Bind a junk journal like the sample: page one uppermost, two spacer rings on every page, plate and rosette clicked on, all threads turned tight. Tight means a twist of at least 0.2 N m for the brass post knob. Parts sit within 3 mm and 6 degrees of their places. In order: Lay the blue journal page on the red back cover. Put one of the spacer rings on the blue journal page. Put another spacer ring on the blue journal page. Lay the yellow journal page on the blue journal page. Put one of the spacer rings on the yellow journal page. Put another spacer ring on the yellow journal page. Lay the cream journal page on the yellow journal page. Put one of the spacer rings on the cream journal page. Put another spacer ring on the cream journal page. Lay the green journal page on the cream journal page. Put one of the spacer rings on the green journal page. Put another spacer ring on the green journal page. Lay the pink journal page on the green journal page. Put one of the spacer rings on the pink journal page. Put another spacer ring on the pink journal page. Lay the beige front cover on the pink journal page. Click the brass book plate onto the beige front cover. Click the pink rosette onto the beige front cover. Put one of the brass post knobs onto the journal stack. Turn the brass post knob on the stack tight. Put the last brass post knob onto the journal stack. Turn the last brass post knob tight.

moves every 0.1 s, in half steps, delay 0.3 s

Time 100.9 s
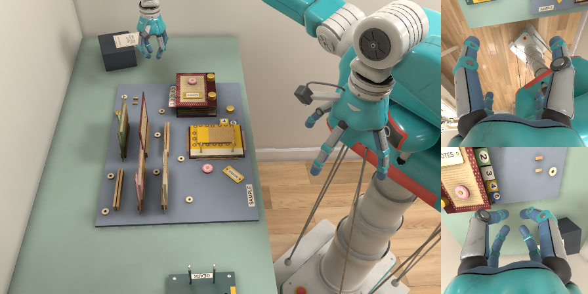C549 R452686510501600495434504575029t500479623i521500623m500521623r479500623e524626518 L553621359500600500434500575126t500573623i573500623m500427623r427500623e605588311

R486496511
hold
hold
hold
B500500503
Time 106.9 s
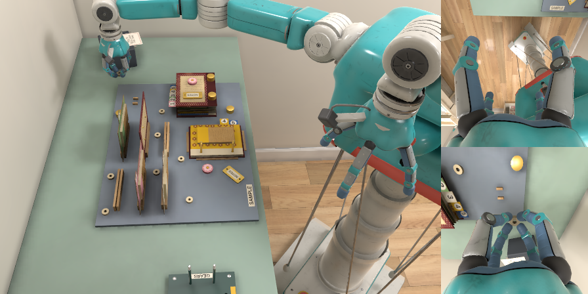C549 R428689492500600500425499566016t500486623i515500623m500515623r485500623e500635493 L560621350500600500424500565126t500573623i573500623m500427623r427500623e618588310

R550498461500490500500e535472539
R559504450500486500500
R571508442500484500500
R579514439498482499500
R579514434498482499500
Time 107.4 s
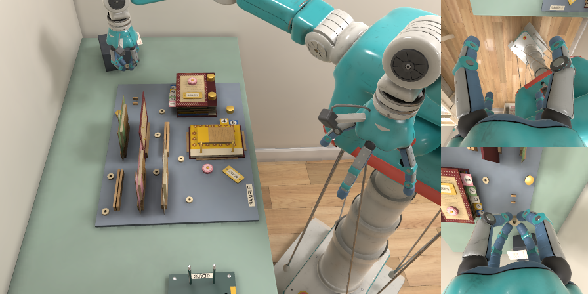C549 R439679482500600501420499559016t500486623i515500623m500515623r485500623e508622502 L560621350500600500424500565126t500573623i573500623m500427623r427500623e618588310

R578514432500482500500
R581514431500482500500
R581516431500480500500
R581516431498480499500e502498501
R579514430498482499500
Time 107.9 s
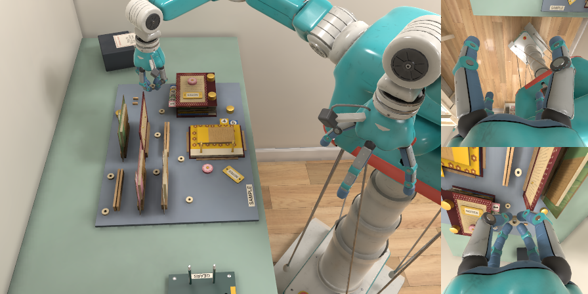C549 R460683465499600501411499545016t500486623i515500623m500515623r485500623e515625511 L560621350500600500424500565126t500573623i573500623m500427623r427500623e618587310

R580514428500482500500
R580514428500480500500
R579514430498480499500
R576514431498482499500i499500499e468440453
R570512435498482499500e464412432
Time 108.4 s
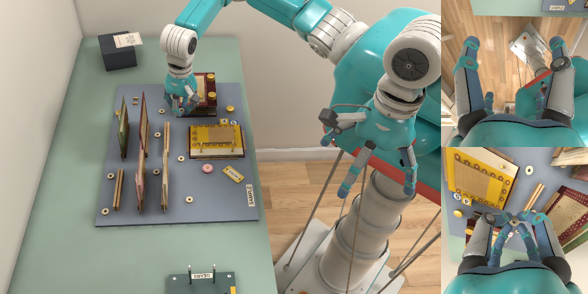C549 R484689444499600501404499527016t500486623i514500623m500515623r486500623e514623509 L560621350500600500424500565126t500573623i573500623m500427623r427500623e618588310

R569510438500484500500e468384405
R566510439499484502500e476376376
R564516445498484499500
R543524462498490499500
R521528481498496499500
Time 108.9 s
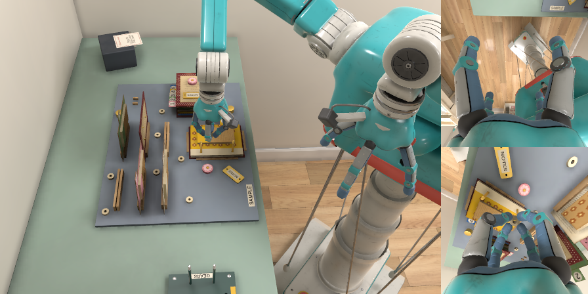C549 R501692429499600501401499513016t500486623i515500623m500515623r486500623e507605494 L560621350500600500424500565126t500573623i573500623m500427623r427500623e618587310

R509518495498498499500
hold
hold
hold
hold
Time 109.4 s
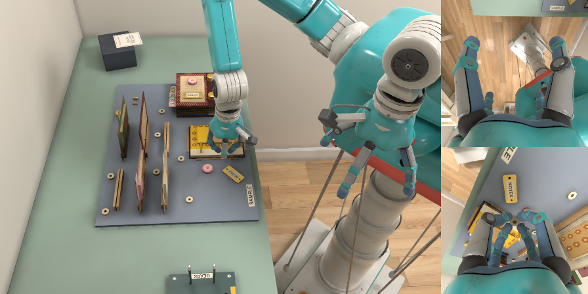C549 R509698422500600500400500507016t500486623i515500623m500515623r486500623e503591471 L560621350500600500424500565126t500573623i573500623m500427623r427500623e618588310

hold
Rr502500499 B500500493
B500500478
B500500461
B500499453
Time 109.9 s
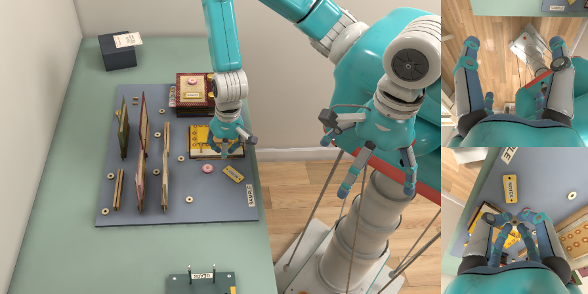C549 R509698422500600500400500507016t500486623i515500623m500515623r486500623e503591471 L560621350500600500424500565126t500573623i573500623m500427623r427500623e618588310

L498498504 B500497458
B500496471
hold
L503496497
L506496501
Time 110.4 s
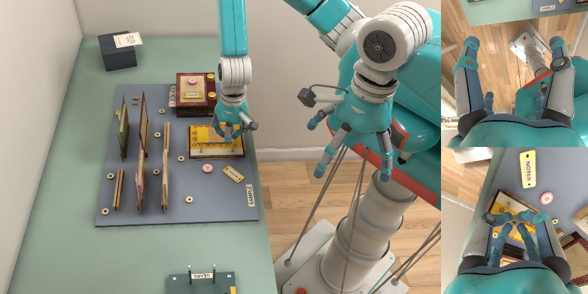C549 R513698436500600500402500520016t500486623i515500623m500515623r486500623e513591485 L554621358500600500433500575126t500573623i573500623m500427623r427500623e607588311

hold
hold
hold
hold
hold
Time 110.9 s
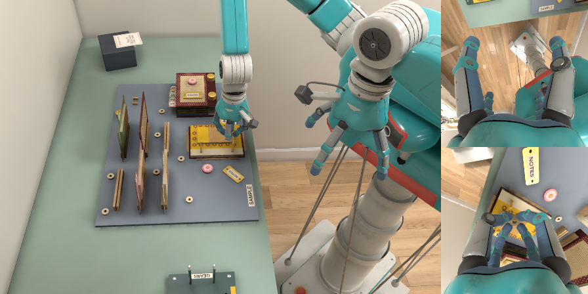C549 R513698437500600500402500521016t500486623i515500623m500515623r486500623e514591487 L553621358500600500434500575126t500573623i573500623m500427623r427500623e605588311

R512506497 B500500500
R520516494
R516518494
R510516498
R504518500
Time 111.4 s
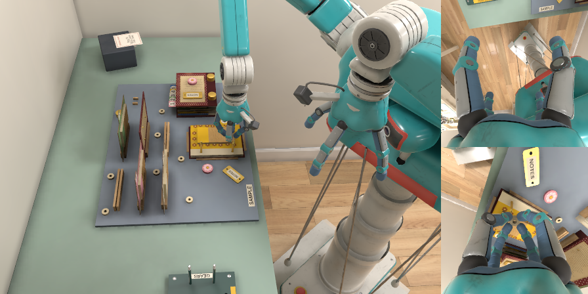C549 R515699436500600500402500521016t500486623i515500623m500515623r486500623e514591485 L553621358500600500434500575126t500573623i573500623m500427623r427500623e604588311

R502522501
R500532500
R500540500
R500536500
R502524501
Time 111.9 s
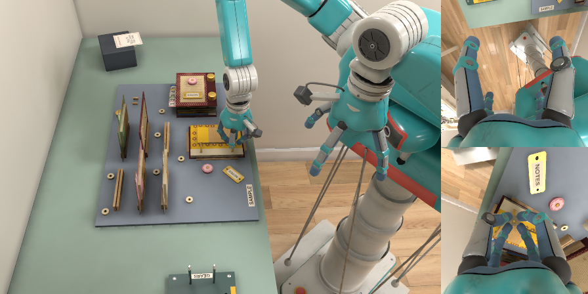C549 R516705436500600500402500521016t500486623i515500623m500515623r486500623e511592478 L553621358500600500434500575126t500573623i573500623m500427623r427500623e604588311

R502512501
hold
hold
Rm500497499
Ri499500500m500498499r501500499
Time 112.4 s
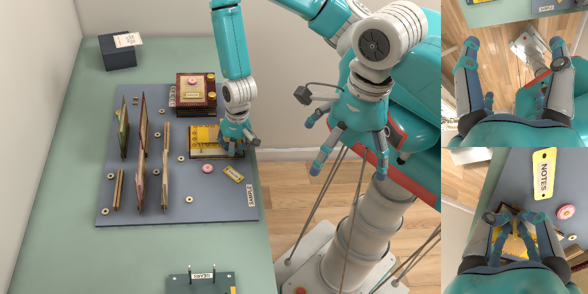C549 R516713436500600500402500521016t500486623i515500623m500515623r486500623e507597472 L553621358500600500434500575126t500573623i573500623m500427623r427500623e604588311

Rt500501500m500499500r501500500
R499498502t500499500i501500500m500501500r499500500
Rt500498500i502500500m500503500r498500500
R502494501t500496500i504500500m500504500r496500500
R502482501t500495500i505500500m500505500r495500500
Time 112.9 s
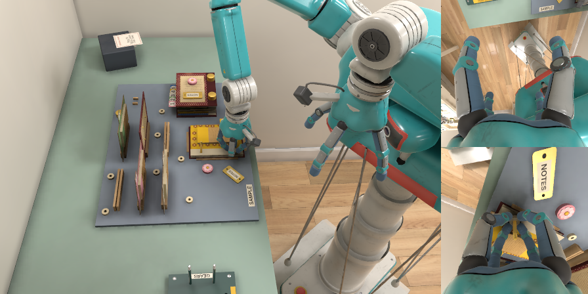C549 R516713436500600500402500521016t500486624i515500623m500515623r485500623e507597472 L553621358500600500434500575126t500573623i573500623m500427623r427500623e604588311

R502472501t500495500r495500500
R502478501i503500500m500503500
hold
hold
hold
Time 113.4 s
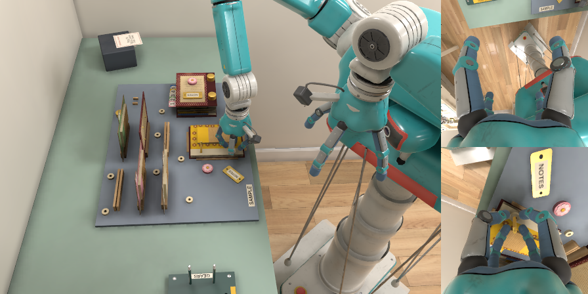C549 R516709436500600500402500521027t500480624i520500623m500520623r480500623e509595474 L553621358500600500434500575126t500573623i573500623m500427623r427500623e604588311

R502480501
R502462501
R500446500
R499440502
R502448501
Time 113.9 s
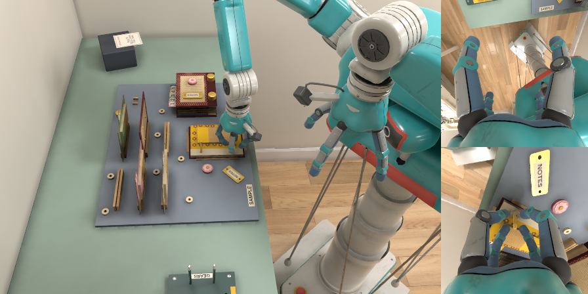C549 R516706436500600500402500521029t500479624i521500623m500521623r479500623e510594476 L553621358500600500434500575126t500573623i573500623m500427623r427500623e604588311

R504462502
R502478501
hold
hold
hold
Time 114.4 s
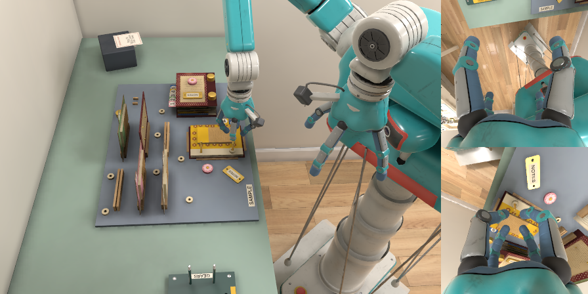C549 R517694436500600500402500521029t500479623i521500623m500521623r479500623e515590487 L553621358500600500434500575126t500573623i573500623m500427623r427500623e604588311

hold
R497494503
R489492506498500504500
R478488510499500506500
R471486516501500507500
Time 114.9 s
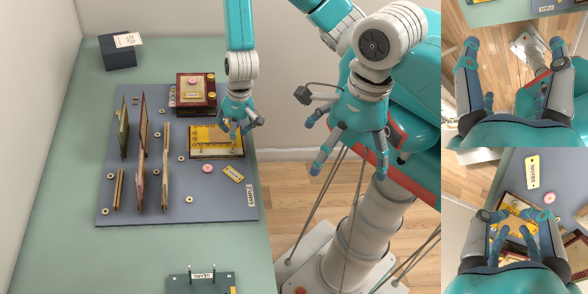C549 R516694436500600500402500521029t500479624i521500623m500521623r479500623e516589487 L553621358500600500434500575126t500573623i573500623m500427623r427500623e604588311

R466482518500498509500
R463482521499498508500e513520545
R459482524499498508500e514526548
R461484524499496508500e514534548
R465488520499494506500e510546548
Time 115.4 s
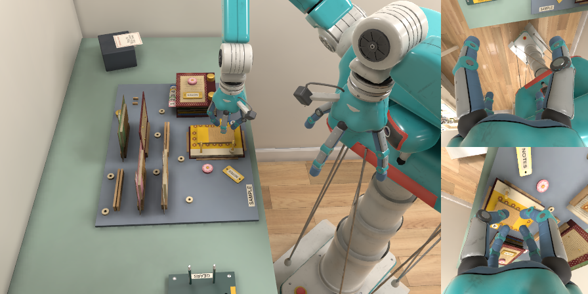C549 R509691439494600500402494520029t500479624i521500623m500521623r479500623e518592495 L553621358500600500434500575126t500573623i573500623m500427623r427500623e604588311

R469494515500492504500e505556544
R475500511499490502500e501564538
R481504503499488497500e495572531
R486508492500482496500e487582519
R493514482500478496500
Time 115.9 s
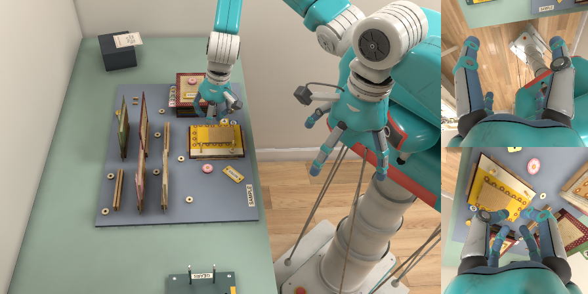C549 R499689444488599498402489515029t500479623i521500623m500521623r479500623e521603508 L553621358500600500434500575126t500573623i573500623m500427623r427500623e604588311

R498516471501474494500
R502516461501472494500
R508514453501468494500
R510510448502466495500
R513506445502466495500
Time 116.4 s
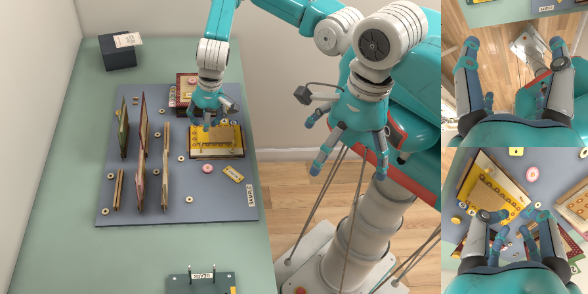C549 R496692439494600495400494495029t500479623i521500623m500521623r479500623e517624511 L553621358500600500434500575126t500573623i573500623m500427623r427500623e604588311

R513504445503466497500
R514500449503468497500
R514498454503470497500e474524449
R512496462504474500500
R512494468504478502500
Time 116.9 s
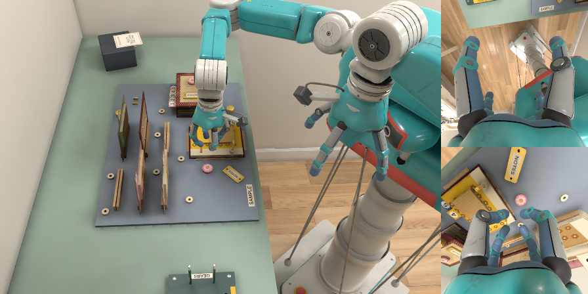C549 R499695424499600497407498464029t500479623i521500623m500521623r479500623e509642500 L553621358500600500434500575126t500573623i573500623m500427623r427500623e604588311

R509494475502484501500
R506496487500490500500
R504496495500496500500
hold
hold
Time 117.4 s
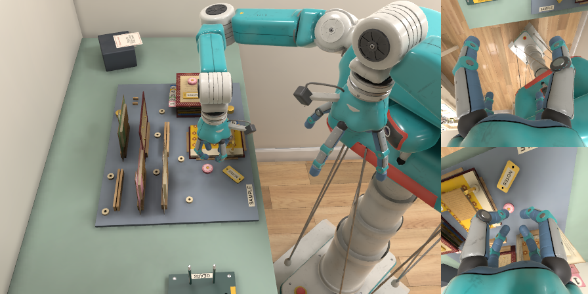C549 R501694416500600500416500446029t500479624i521500623m500521623r479500623e503647488 L553621358500600500434500575126t500573623i573500623m500427623r427500623e604588311

R498500499
R490504487
R480510471
R466516454
R458522442
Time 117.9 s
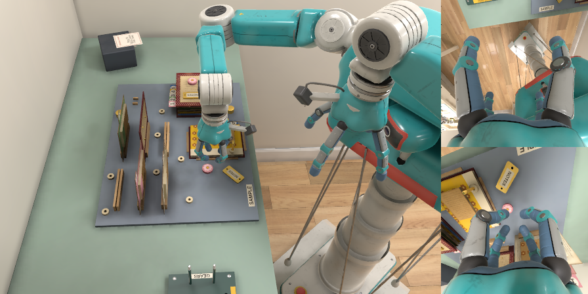C549 R501694415500600500416500445029t500479623i521500623m500521623r479500623e503647487 L553621358500600500434500575126t500573623i573500623m500427623r427500623e604588311

R457524439500500500500
R460522443
R468516453500500500500
R477510468
R488504484
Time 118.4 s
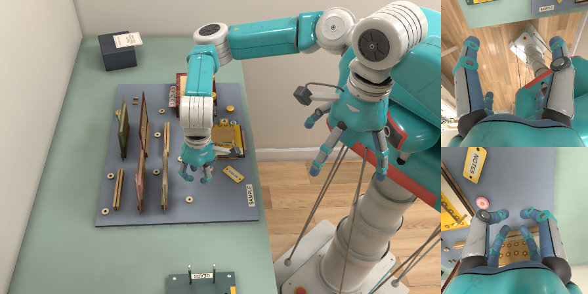C549 R491700401500600500416500445029t500479623i521500623m500521623r479500623e500653474 L553621358500600500434500575126t500573623i573500623m500427623r427500623e604588311

hold
hold
hold
hold
R499518502
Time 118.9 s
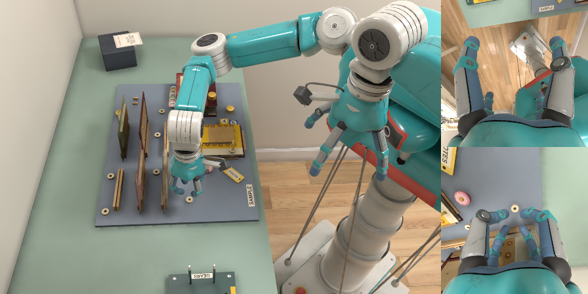C549 R486702395500600500416500445029t500479624i521500623m500521623r479500623e499655466 L553621358500600500434500575126t500573623i573500623m500427623r427500623e604588311

R497540501
R497552501
R499550502499500502500
R501540503
R502526501
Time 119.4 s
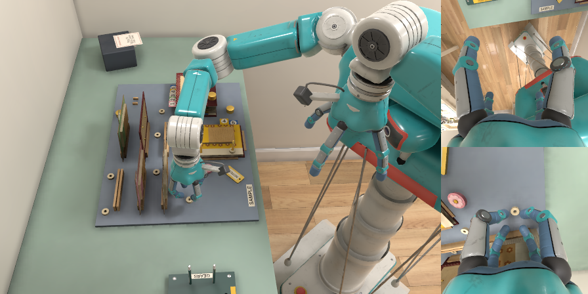C549 R485710395500600500416500445029t500479624i521500623m500521623r479500623e500658466 L553621358500600500434500575126t500573623i573500623m500427623r427500623e604588311

R500512500500500500500
hold
hold
hold
Rt500505500i496500500m500496500r504500500
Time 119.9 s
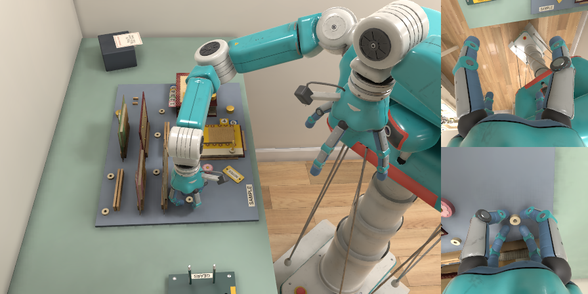C549 R485716395500600500416500446029t500479623i521500623m500521623r479500623e501661466 L553621358500600500434500575126t500573623i573500623m500427623r427500623e604588311

Rm500495500r505500500
Rt500506500i495500500
Rt500506500i495500500m500495500r505500500
Rt500506500i495500500m500495500r505500500
Rt500506499i495500500m500495500r505500500
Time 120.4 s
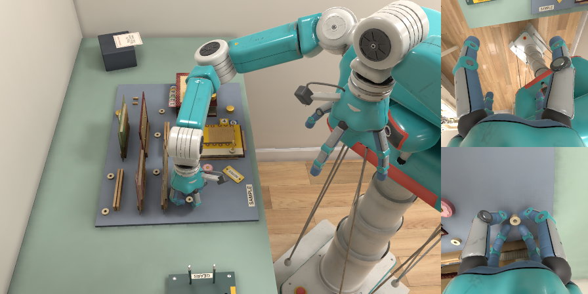C549 R485716395500600500416500446023t500481624i518500623m500518623r482500623e501661465 L553621358500600500434500575126t500573623i573500623m500427623r427500623e604588311

R500506500t500506500i495500500m500495500r503500500
Rt500502499i498500499m500498499r502500499
hold
hold
R500484500
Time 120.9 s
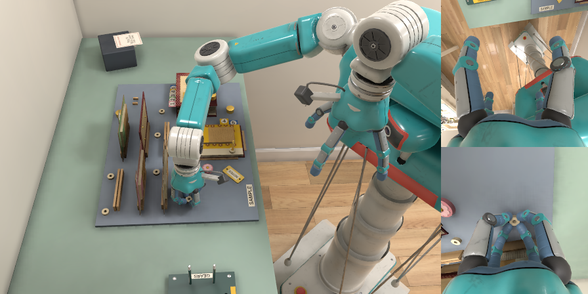C549 R485715395500600500416500446014t500486624i514500624m500514624r486500624e501661465 L553621358500600500434500575126t500573623i573500623m500427623r427500623e604588311

R500460500
R501426503
R505408513
R509422545
R510454581
